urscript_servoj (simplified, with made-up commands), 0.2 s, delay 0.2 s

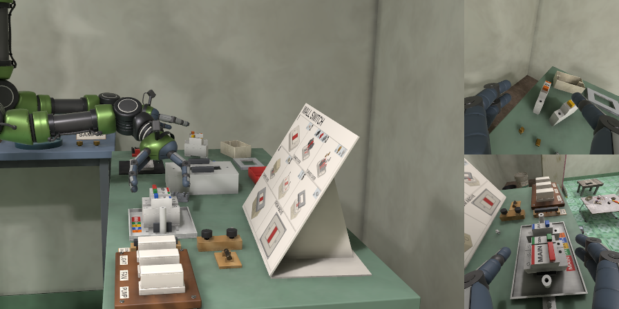R joints -7 -4 99 124 59 -1, 505 -365 90, 0 -83 -56, -100 0 0, 102, tips 0 -58 145, 12 61 147, -12 61 147. L joints 19 -10 98 78 -37 28, 600 334 105, 88 35 -34, 42 -90 15, 95, tips 0 57 145, 12 -56 147, -12 -56 147. Torso joints 705. Base. Camera 423 -1741 468, 17 96 -22, 98 -17 2
right: servoj([-0.1163, -0.0698, 1.7342, 2.1663, 1.0233, -0.0100])
right: rq_move(49)
right: set_thumb([0.000, -0.058, 0.145])
right: set_index([0.012, 0.061, 0.147])
right: set_middle([-0.012, 0.061, 0.147])
left: servoj([0.3252, -0.1803, 1.7092, 1.3640, -0.6512, 0.4832])
left: rq_move(62)
left: set_thumb([0.000, 0.057, 0.145])
left: set_index([0.012, -0.056, 0.147])
left: set_middle([-0.012, -0.056, 0.147])
set_torso([0.705])
set_base([0.000, 0.000, 0.0000])

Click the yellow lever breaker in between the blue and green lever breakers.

right: servoj([-0.1175, -0.0659, 1.8451, 2.2178, 1.0927, -0.1167])
right: rq_move(44)
right: set_thumb([0.000, -0.062, 0.145])
right: set_index([0.012, 0.060, 0.146])
right: set_middle([-0.012, 0.060, 0.146])
left: servoj([0.0580, -0.1364, 1.6168, 1.7680, -0.1435, 0.1458])
left: rq_move(61)
left: set_index([0.012, -0.056, 0.146])
left: set_middle([-0.012, -0.056, 0.146])
set_base([0.000, 0.000, 0.0002])
